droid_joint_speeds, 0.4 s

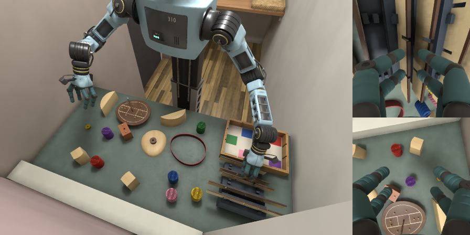R joints 23 47 -24 126 -142 94 -48, 491 -241 1174, 50 0 -87, -1 -100 0, 63, tips 19 -40 131, 19 40 131, -19 40 131, -19 -40 131. L joints -24 32 30 93 -134 59 -17, 371 543 954, 46 7 -89, 88 14 46, 18, tips 19 17 131, 19 -17 131, -19 -17 131, -19 17 131. Torso joints 925. Base. Camera 731 388 1769, -49 -29 -82, -47 88 -3

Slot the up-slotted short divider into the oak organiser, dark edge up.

[0.00, 0.00, 0.00, 0.00, 0.00, 0.00, 0.00, 0.43, 0.000, 0.000, 0.000, 0.000, 0.000, 0.000, 0.000, 0.000, 0.000, 0.000, 0.000, 0.000, 0.03, -0.01, -0.05, -0.09, 0.00, -0.08, -0.04, 0.84, 0.000, 0.000, 0.000, 0.000, 0.000, 0.000, 0.000, 0.000, 0.000, 0.000, 0.000, 0.000, 0.000, 0.000, 0.000, 0.000]
